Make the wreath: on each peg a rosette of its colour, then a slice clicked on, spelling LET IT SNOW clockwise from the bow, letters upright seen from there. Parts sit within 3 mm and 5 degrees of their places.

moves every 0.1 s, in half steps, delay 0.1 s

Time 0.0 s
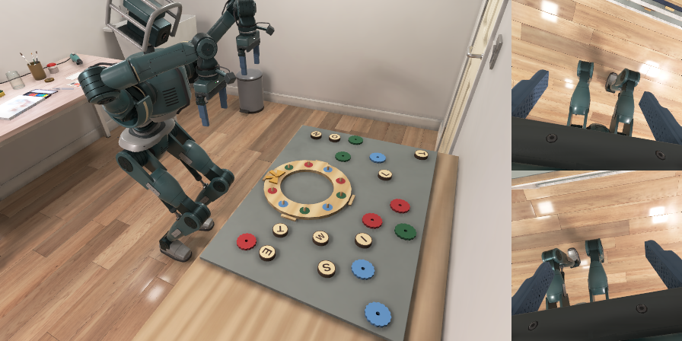C538 R461626479500600500460500408110e392584454 L487621563499600501461500408110e476580636

hold
B501499502
B502496507
B504492513
B506487520
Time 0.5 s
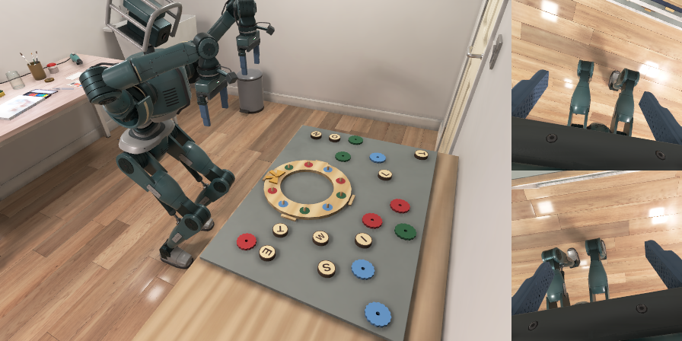C538 R463626479500600500462500407110e395584453 L487621563499600501463500407110e475580636

B508483526
B509479533
B511476538
B513474543
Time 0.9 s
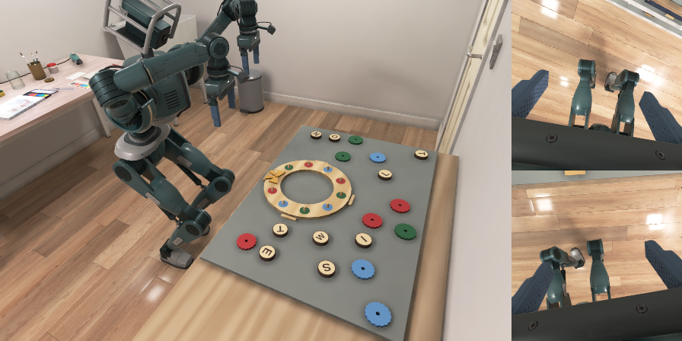C538 R472626478500600500471500404110e406584445 L488621564499600500472500404110e469580635

B515471548
B516469552
B517466555
B518465557
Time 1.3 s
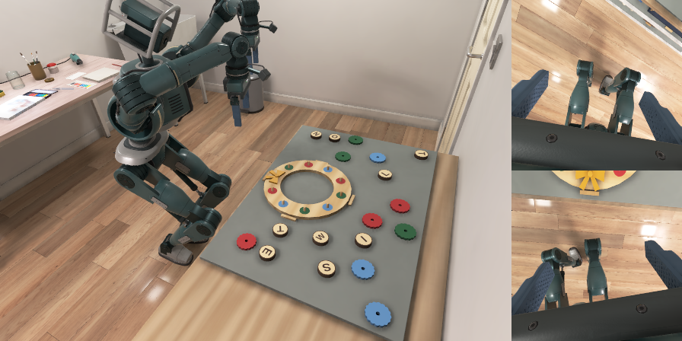C538 R487626477500600500486500401110e427584435 L490621565499600500487500401110e460580632

B519464559
B519463560
B519463560
B519463561
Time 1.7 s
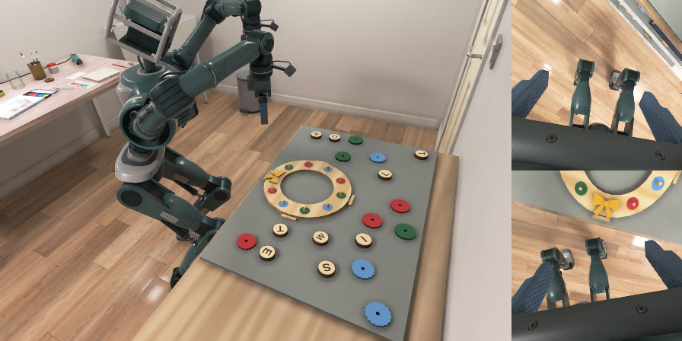C538 R505626479500600500504500400110e454584427 L492621566499600500505500400110e450580627

B519464559
B518465557
B517467554
B516469551
